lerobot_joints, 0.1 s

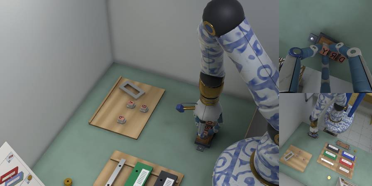R joints 4 33 -29 140 61 21 5, 318 -138 45, 3 4 -100, -5 -100 -4, 20, tips 0 -18 146, 16 9 146, -16 9 146. Torso joints 550. Base. Camera 48 851 1247, 32 -63 -71, -91 -41 -5
{"j1.pos": 3.7, "j2.pos": 32.7, "j3.pos": -28.9, "j4.pos": 140.2, "j5.pos": 61.3, "j6.pos": 20.6, "j7.pos": 4.7, "grip.pos": 14, "thumb_x.pos": 0.0, "thumb_y.pos": -17.5, "thumb_z.pos": 146.3, "index_x.pos": 15.8, "index_y.pos": 9.1, "index_z.pos": 146.4, "middle_x.pos": -16.3, "middle_y.pos": 8.8, "middle_z.pos": 146.5, "t1.pos": 550.3, "forward.pos": 0.0, "left.pos": 0.0, "turn_left.pos": 0.0}

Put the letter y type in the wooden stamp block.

{"j1.pos": 3.8, "j2.pos": 32.7, "j3.pos": -28.9, "j4.pos": 140.2, "j5.pos": 61.3, "j6.pos": 20.7, "j7.pos": 4.7, "grip.pos": 4, "thumb_x.pos": 0.0, "thumb_y.pos": -14.7, "thumb_z.pos": 145.2, "index_x.pos": 13.8, "index_y.pos": 8.1, "index_z.pos": 145.4, "middle_x.pos": -14.3, "middle_y.pos": 7.8, "middle_z.pos": 145.5, "t1.pos": 550.3, "forward.pos": 0.1, "left.pos": 0.0, "turn_left.pos": 0.0}
